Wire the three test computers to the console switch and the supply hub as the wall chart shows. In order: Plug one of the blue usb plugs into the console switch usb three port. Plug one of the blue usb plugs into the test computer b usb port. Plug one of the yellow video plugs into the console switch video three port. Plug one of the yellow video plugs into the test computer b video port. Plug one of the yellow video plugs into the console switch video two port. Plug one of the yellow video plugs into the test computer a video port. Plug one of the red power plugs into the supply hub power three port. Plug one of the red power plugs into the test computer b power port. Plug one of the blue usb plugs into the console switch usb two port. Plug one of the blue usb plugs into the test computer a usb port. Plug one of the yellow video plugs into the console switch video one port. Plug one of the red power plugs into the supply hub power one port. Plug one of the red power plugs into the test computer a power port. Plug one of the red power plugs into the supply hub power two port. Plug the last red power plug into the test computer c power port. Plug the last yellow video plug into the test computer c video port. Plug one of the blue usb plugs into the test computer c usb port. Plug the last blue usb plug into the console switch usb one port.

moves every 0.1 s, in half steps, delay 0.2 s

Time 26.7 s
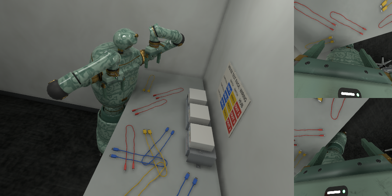C537 R464639436501600500431500428110e407610400 L519619499501600500431500428110e566588548

hold
L499500501 B499499503
B498497510
R499498501 L499498501 B495494520
B493491531
B491487541
B489484549
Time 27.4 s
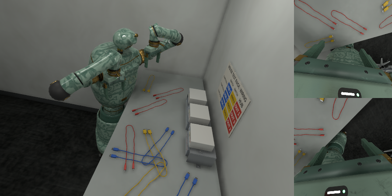C537 R467639437501600500435500424110e411610398 L518619503501600500435500424110e562588554

B487482558
B485480566
B484478572
B483476576
B482475579
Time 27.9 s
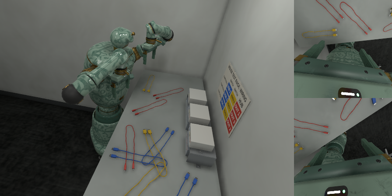C537 R476639442501600500453500412110e431610392 L512619518501600500453500412110e543588577

B482474582
B482474584
B482474583
B482474581
B483475577
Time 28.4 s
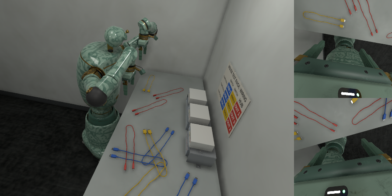C537 R487639453501600500481500402110e458610391 L498619535501600500481500402110e511588602

B484477573
L500500500 B485479567
B486482560
B488484551
B490487542
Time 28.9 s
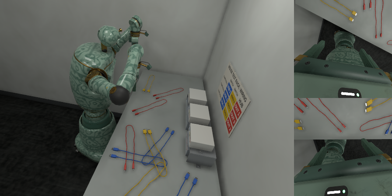C537 R493639463501600500507500400110e481610397 L483619546501600500507500400110e478588614

B493490533
B495493523
B497496513
hold
hold
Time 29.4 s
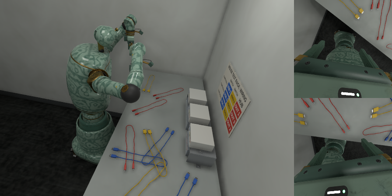C537 R495639469501600500518500402110e490610401 L476619550501600500518500402110e464588616

hold
R497494500 L497494500
R496480498e490476498 L494480500e487476498
R494462500e482454498 L494462500500500497500e479456498
R494448500500500497500e479442498 L493448498e473444498
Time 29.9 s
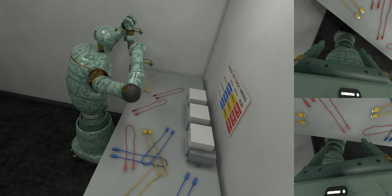C537 R495637468500600500518500402110e489609401 L476617550500600500518500402110e463586616

R494444500e480442499 L497444500e473444495
R501450501e483448500 L503450500e479450495
R503458500e484452501 L503458500e482454495
R503466500501500501500e486458500 L503468500e486460497
R501482501e490470498 L501482501501500501500e493472501
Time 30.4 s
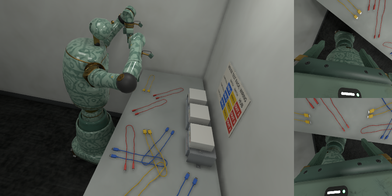C537 R495624468501600500518500402110e484594401 L475604550501600500518500402110e457572615

Le499488501
R500500500499500501500
hold
R500496500
L497498500
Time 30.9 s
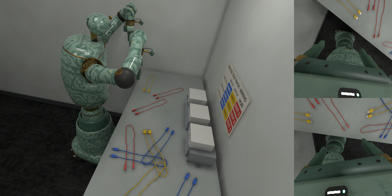C537 R495622469500600500518500402110e483590401 L476602550501600501518501402110e456569615

R497500500
R496502504503502503500
R493506510506504506500e497500497
R487510515510506510500e496502496
R481512521512508516500e496504493
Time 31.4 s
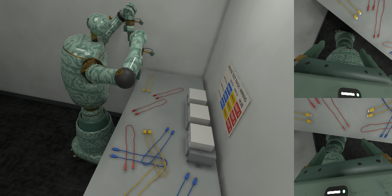C537 R495623469499600502517502401110e483590401 L476602550501600501518501402110e456569615

R477514530516512523500e499506496
R471514539520518527500e499508496
R465510547525524535500e496508493
R460504554529530542500e495510491
R460494563530540549500e495514489
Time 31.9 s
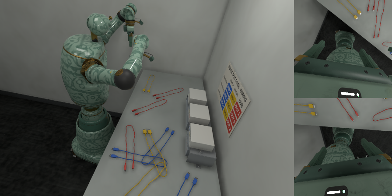C537 R488627478478596519501520402110e483592400 L476602550501600501518501402110e456569615

R461482570531548559500e493512490
R471470577531556567500e493516487
R487456579529564574500e492518486
R506446577526570583500e493516490
R532440572522574590500e490512487
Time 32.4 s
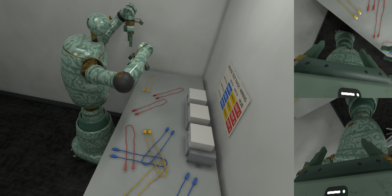C537 R480621497452565559444529422110e482595397 L476602550501600501518501402110e456569615

R561442564519578595500e490514487
R586454550514580599500e490518487
R609470534511580602500e489518486
R623490516510578604500e488518484
R629512499507576601500e489518486
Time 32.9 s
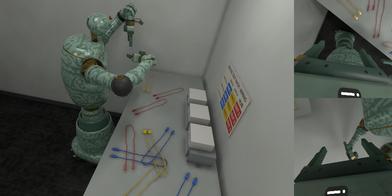C537 R497609512473517595408466480110e480598395 L476602550501600501518501402110e456569615

R625536484506572596500e489514488 Le499498501
R615554471503568591500
R601566462502562584500
R583570457501554574500
R565570455500548564500
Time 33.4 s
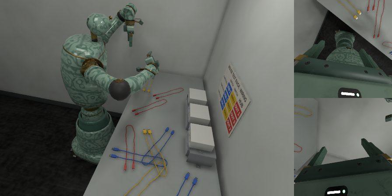C537 R528619507526512596468408520110e478601392 L476602550501600501518501402110e456569615

R546564459500540552500
R532552467499532540500
R520538475499522528500
R510522485498512516500
R503508494498504507500
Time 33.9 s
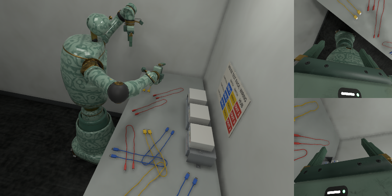C537 R540635497547527584517404522110e477603391 L476602550501600501518501402110e456569615

hold
hold
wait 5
R497498500
hold
hold
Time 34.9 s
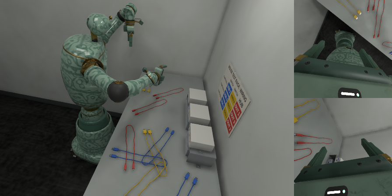C537 R540636496548529583520405522110e477602391 L476602550501600501518501402110e456569615

hold
R501500499501502501500
R513506488503510509500
R533518468505524523500
R553532442507540540500e492512491
R565548417511554555500e488518487
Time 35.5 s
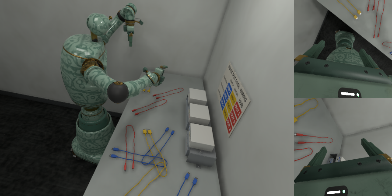C537 R543638493552532579529406518110e476603391 L476602550501600501518501402110e456569615

R561566396517566567500e483522485
R550580381519574576500e483522485
R529588373519576581500e482520487
R503590378520576583500e483518488
R483582392520570580500e485514490
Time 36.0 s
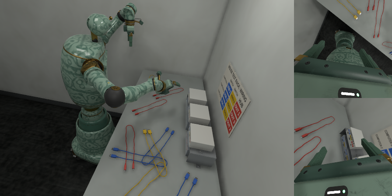C537 R556656466563559550576442472110e472609387 L476602550501600501518501402110e456569615

R467572410519562573500e486512491
R462556431515550560500e487510493
R465538451512536544500e489508494
R475522471506522530500e493506496
R488508487502512514500
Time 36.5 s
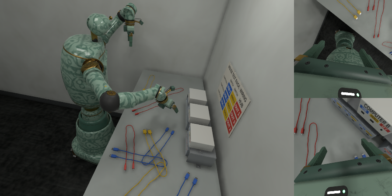C537 R549673444542584534569495428110e468612384 L476602550501600501518501402110e456569615

hold
hold
hold
R500500500
R500500500500498500460
R500506486500494500460
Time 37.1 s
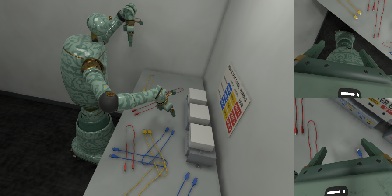C537 R547674442538587532565500424110e468612384 L476602550501600501518501402110e456569615

R501514463500488500460
R501522449499480501460
R502528443497474500500
R502532441497470500500
R500536439497468500500
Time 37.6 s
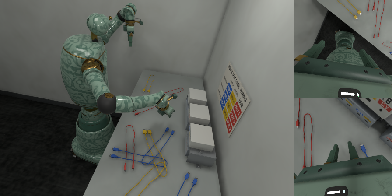C537 R547679433532587537575500434030e466614383 L476602550501600501518501402110e456569615

R500540453497474500500
R499544473497484500500
R500532489
hold
R499502499
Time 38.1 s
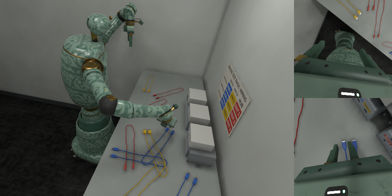C537 R547689423524588541586500450030e467617384 L476602550501600501518501402110e456569615

R499500499500500500500
hold
hold
R499498501
hold
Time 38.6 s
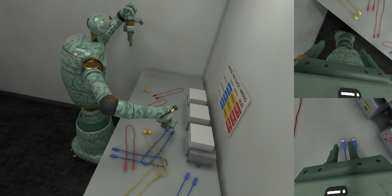C537 R547689423524588541586500450030e468617384 L476602550501600501518501402110e456569615

R499504501
R499520501
R499534501500502500500
R499534501
R499528501
R500518500
